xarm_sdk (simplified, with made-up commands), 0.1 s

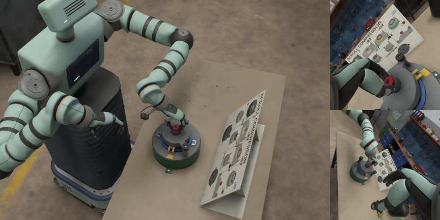R 436 -242 381, 0 0 -100, 64 77 0, 55, tips 12 5 105, 18 72 105, 3 73 106. L 522 13 160, 0 0 -100, -94 -35 0, 25, tips 14 -19 104, 15 -57 106, 3 -56 105. Base. Camera 980 -699 1367, -35 50 -79, 84 54 -4
right.set_servo_cartesian([435.5, -242.5, 380.6, -179.9, -0.2, 139.9])
right.set_gripper_position(576)
right.move_thumb(12.2, 5.5, 104.7)
right.move_index(17.7, 72.4, 105.4)
right.move_middle(3.1, 73.0, 105.8)
left.set_servo_cartesian([522.1, 13.2, 159.7, -179.8, 0.1, -69.6])
left.set_gripper_position(259)
left.move_thumb(14.3, -19.4, 104.4)
left.move_index(15.3, -57.1, 105.7)
left.move_middle(2.7, -56.0, 105.3)
base.move(0.0, 0.0, 0.0)

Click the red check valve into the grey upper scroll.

right.set_servo_cartesian([435.5, -242.3, 380.5, -179.9, -0.2, 139.9])
right.set_gripper_position(581)
right.move_thumb(12.3, 5.6, 104.8)
right.move_index(17.7, 73.0, 105.4)
right.move_middle(3.2, 73.4, 105.8)
left.set_servo_cartesian([521.5, 13.1, 172.3, -179.9, 0.0, -69.6])
left.set_gripper_position(372)
left.move_thumb(13.8, -12.4, 103.9)
left.move_index(15.3, -65.7, 104.7)
left.move_middle(3.2, -65.0, 104.3)
base.move(0.1, 0.1, 0.0)
